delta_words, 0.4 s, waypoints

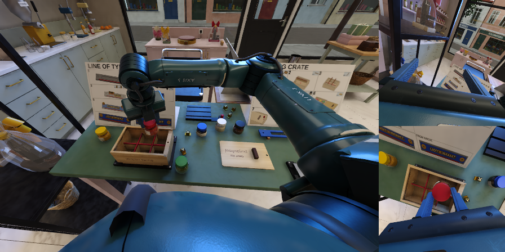R -143 317 329, -12 96 26, 89 -1 46, 43. L -448 -18 53, -42 7 91, 90 -8 42, 110. Base. Head -19 46. Camera 475, 0 72 70, 100 0 0

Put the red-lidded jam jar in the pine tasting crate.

R left 94 down 8 away 11 ccw 14 tipleft 1 close 10 L right 0 tipaway 0
